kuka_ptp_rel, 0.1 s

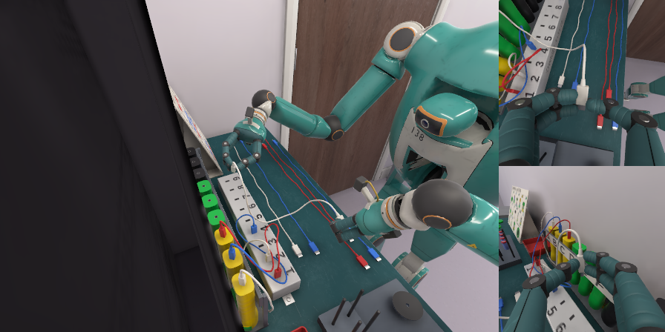R joints 36 13 19 96 57 -70 39, 623 -200 227, 73 62 -27, 67 -72 17, 4, tips 0 -11 144, 12 10 146, -12 10 146. L joints 52 35 -32 101 74 -84 57, 464 32 143, 5 -56 -83, -100 -4 -4, 9, tips 0 14 128, 12 -13 131, -12 -12 131. Torso joints 484. Base. Camera 808 253 633, -34 -68 -65, -88 47 -4

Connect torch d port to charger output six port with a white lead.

R: PTP_REL {A1 1.07, A2 -2.78, A3 -0.11, A4 -2.95, A5 -0.49, A6 4.60, A7 -1.01}
R: GRIP(0.0)
L: PTP_REL {A1 -0.63, A2 0.21, A3 1.27, A4 -0.29, A5 1.27, A6 0.68, A7 -0.57}
L: GRIP(0.0)
